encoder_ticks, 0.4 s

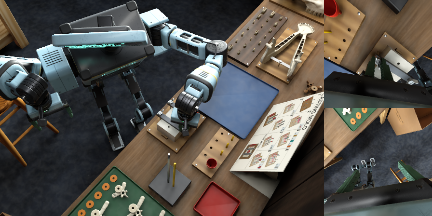R joints 29 131 35 110 138 -97 38, 380 -322 279, 0 0 -100, 0 -100 0, 110. L joints 138 29 -90 88 102 -96 17, 558 138 105, 0 0 -100, -69 -73 0, 16. Torso joints 286. Base. Camera 1021 -187 1201, -47 22 -85, 45 89 -1
2382,3537,2449,3296,3615,946,2480,110,3620,2378,1019,3052,3208,951,2236,16,286,0,0,2048

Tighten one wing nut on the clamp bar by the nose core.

2382,3537,2450,3296,3615,946,2480,110,3620,2378,1019,3052,3208,951,2235,26,286,0,0,2048
